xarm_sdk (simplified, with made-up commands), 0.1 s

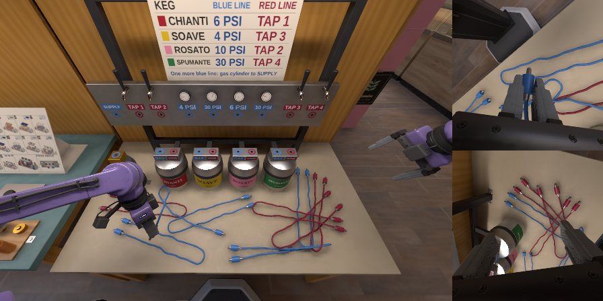R 456 -477 334, 31 14 -94, -85 -41 -34, 94. L 302 234 174, -30 -14 -94, 71 63 -32, 17. Base. Head 1 48. Camera 129 1 739, 67 1 -74, 1 -100 0
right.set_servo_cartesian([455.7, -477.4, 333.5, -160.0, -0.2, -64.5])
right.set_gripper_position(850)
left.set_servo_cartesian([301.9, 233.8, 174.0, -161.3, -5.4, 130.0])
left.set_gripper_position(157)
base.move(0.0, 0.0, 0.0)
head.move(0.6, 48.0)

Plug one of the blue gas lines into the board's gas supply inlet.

right.set_servo_cartesian([455.8, -477.4, 333.5, -160.0, -0.2, -64.5])
left.set_servo_cartesian([317.7, 270.7, 188.7, -166.8, -3.0, 112.6])
left.set_gripper_position(2)
base.move(0.1, 0.0, 0.0)
